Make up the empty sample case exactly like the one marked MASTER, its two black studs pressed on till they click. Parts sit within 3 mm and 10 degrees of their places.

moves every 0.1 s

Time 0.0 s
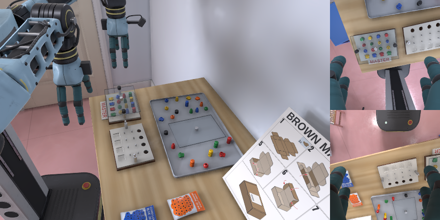C540 R448600372500600500492500600112t519434631i519566631m481566631r481434631e436558297 L467597436500600500508500400112t519566631i519434631m481434631r481566631e427554500

R499500500t500501500i500499500m500499500r500501500 L499500500
R501501499500505501500t500512500i500488500m500488500r500512500 L499501506500498500500
R504504497500512503500 L499504514500495500500
R507507495500519505500t500511500i500489500m500489500r500511500 L500507525500492500500
R509509495500522505500t500511499i500490499m500490499r500510499 L501509533500489500500
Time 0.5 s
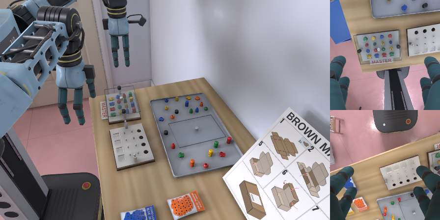C540 R449602371496600500506500600090t519447631i519553632m481553632r481447632e436559297 L468599441500600500514500401112t519566631i519434631m481434631r481566631e425555502

R510509494501524505500t500511500i500489500m500489500r500511500 L501511540500487500500
R510509494501524505500t500511500i500489500m500489500r500511500 L500512543500486500500
R510509493501524506500t500512500i500489500m500489500r500511500 L499512545500486500500
R511509493502524506500t500512500i500489500m500489500r500511500 L497512545501485500500
R511509493502524505500t500512500i500489500m500489500r500511500 L495513546501485500500
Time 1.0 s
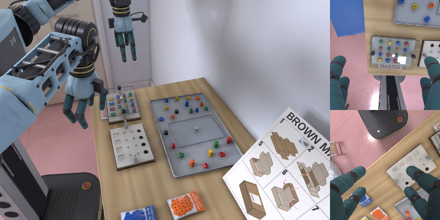C540 R454606368488599505540500592056t519466631i519538631m481538631r481462631e435562295 L468604459500600499534499406112t519566631i519434631m481434631r481566631e416560513

R511509493503524505500t500512500i500488500m500488500r500512500e494505493 L493513545501485500500
R511509493503523505500t500512500i500488500m500488500r500512500 L490513545501485500500
R511509492503523504500t500506500i500488500m500488500r500512500 L488513544501485500500e469510518
R511509492504524504500t500506500i500494500m500494500r500506500 L485514544501485500500
R511509491504524504500i500494500m500494500r500506500 L483513542500485500500
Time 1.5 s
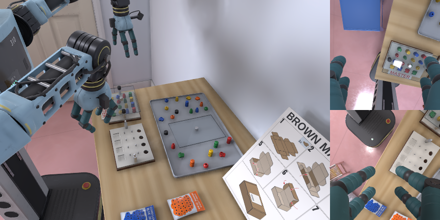C540 R458609366485598513566500575029t519478631i519523632m481523632r481477632e432565291 L464609476500600500552500415112t519566631i519434631m481434631r481566631e403566521

R512509491504524504500t500504499i500495499m500495499r500505499 L480513541500485500500
R512509491504524503500t500508497i500486496m500486496r500514496 L478513540501485500500
R512510491505524503500t500500499i500498500m500498500r500502500 L476513539501485500500
R511509490505524502500t500498501 L474513538501485500500
R511509490505524502500 L472512536501485500500
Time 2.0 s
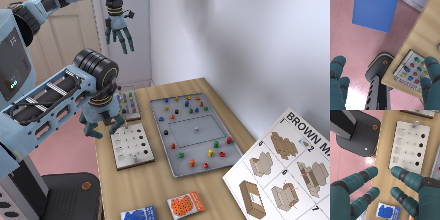C540 R464614362487596526590500544020t519482631i519517631m481517631r481483631e427568286 L454616495501600500571499430112t519566631i519434631m481434631r481566631e387573527

R511509490505524502500 L469512535501485501500
R512509490506523502500 L468512534500485501500
R512509489506523501500 L467512533500485501500
R511510489506524501500 L466512531500485500500
R511510489506524500500 L464511530501485500500
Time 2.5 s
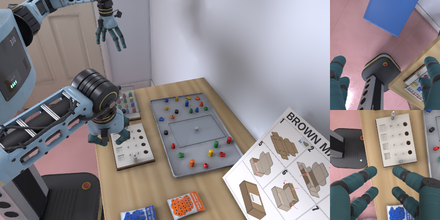C540 R470618358495593537599501511022t519481631i519519631m481519631r481481631e421572282 L441621509501600499585499447112t519566631i519434631m481434631r481566631e370581527

R511509489506524500500 L464510528501486501500e462517492
R511509488506524499500 L466510526501486501500e466518490
R511509488506524499500 L470509523500488501500
R511509488506524499500 L473508520500489500500
R510510488506524498500 L477507517501491500500e476504491
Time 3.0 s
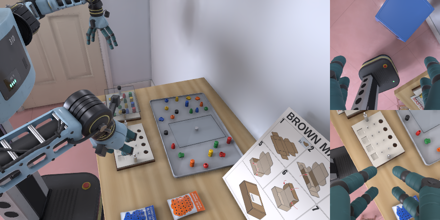C540 R475622354510589544597501476022t519481631i519519631m481519631r481481631e414574278 L428625520501600499593499463112t519566631i519434631m481434631r481566631e355588523

R510510488505524498500 L480506514501492500500e479499492
R508507490504519498500 L485504510501494501500
R504504494
hold
hold
